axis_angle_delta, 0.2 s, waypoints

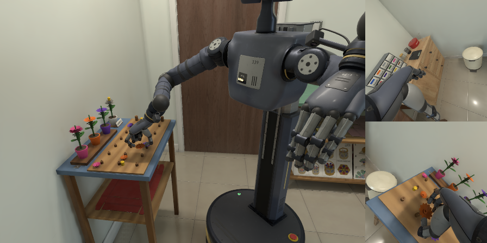R 515 -237 57, 2 0 -100, 89 -45 2, 25, tips 16 19 106, 16 74 108, 6 44 65, -10 42 58, -22 40 53. L 423 440 360, 0 0 -100, -100 0 0, 96, tips 15 12 123, 21 -106 124, 4 -106 125, -13 -107 122, -28 -104 102. Base. Camera 803 624 588, -46 -78 -43, -85 53 -5

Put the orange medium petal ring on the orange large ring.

right position: 1.0 -1.6 2.7; rotation: -0.10 0.99 -0.13 0.2; gripper: 1.0; thumb: 0.0 0.2 -0.1; index: 0.0 -0.4 -0.1; middle: 0.0 0.0 0.0; ring: 0.0 0.0 0.0; little: 0.1 -0.1 0.1
left position: 0.0 0.0 0.0
base: 0.0 0.0 0.0
